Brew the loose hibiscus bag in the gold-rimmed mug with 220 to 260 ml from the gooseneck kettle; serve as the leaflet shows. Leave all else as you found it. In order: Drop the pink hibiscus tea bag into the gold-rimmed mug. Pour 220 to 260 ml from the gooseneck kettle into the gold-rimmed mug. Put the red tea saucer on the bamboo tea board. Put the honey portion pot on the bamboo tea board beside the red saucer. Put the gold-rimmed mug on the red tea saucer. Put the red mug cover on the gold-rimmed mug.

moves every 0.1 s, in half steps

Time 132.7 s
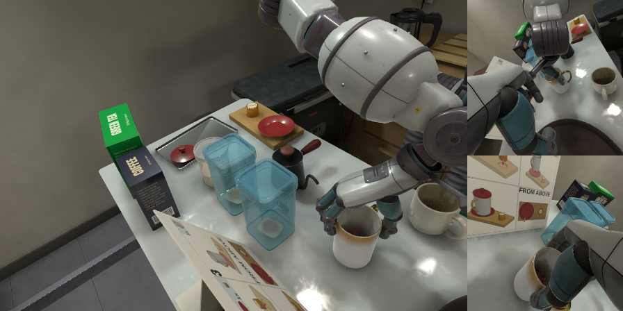C540 R549629339500600500403500524075t522506653i530602655m506602655e529540430 L595587297500600500583500444035t523480640i523404641m508446593e721559297

Rt500514500i500493500m500499500
Rt501531498i500487499m500496499
Rt502536496i500481498m500490498
R500496500i499480498
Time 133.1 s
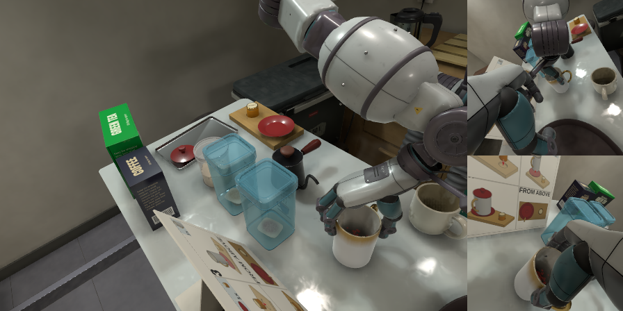C540 R549629339500600500403500524072t521511654i530603655m505603654e529540430 L595587297500600500583500444035t523480640i523404641m508446593e721559297

R500490503t503535495i499476497m501487498
R502478509
R505468517
R509460532e488470519
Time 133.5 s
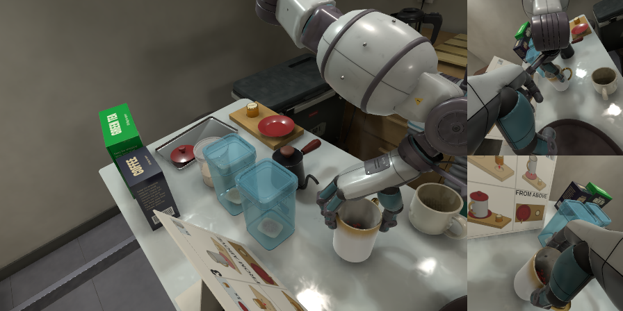C540 R549625342500600500403500524072t522511654i530603655m506603655e527539432 L595587297500600500583501444035t523480640i523404641m508446593e721559297

R511452546e484466527
R513450563501502501500e478466538
R515452575e475464547
R512458586501502499500e480432547
